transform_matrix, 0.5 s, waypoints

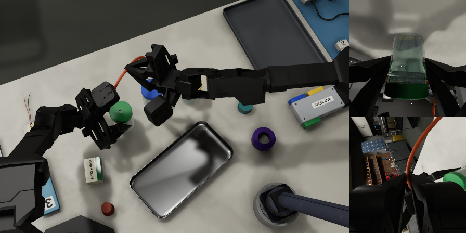R 376 204 194, 67 66 -34, -34 -13 -93, 4. L 342 251 40, 7 -71 -71, 100 9 0, 51. Camera -62 283 959, 36 -15 -92, -39 -92 0
right matrix: 0.661 -0.336 0.670 0.376 -0.738 -0.132 0.662 0.204 -0.134 -0.932 -0.336 0.194; gripper: 0.004
left matrix: -0.067 0.996 0.066 0.342 0.703 0.094 -0.705 0.251 -0.708 0.000 -0.706 0.040; gripper: 0.051

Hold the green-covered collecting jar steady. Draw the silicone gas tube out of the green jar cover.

right matrix: 0.659 -0.345 0.668 0.378 -0.738 -0.126 0.663 0.201 -0.145 -0.930 -0.338 0.203; gripper: 0.000
left matrix: -0.067 0.996 0.066 0.342 0.703 0.094 -0.705 0.251 -0.708 -0.001 -0.706 0.040; gripper: 0.041
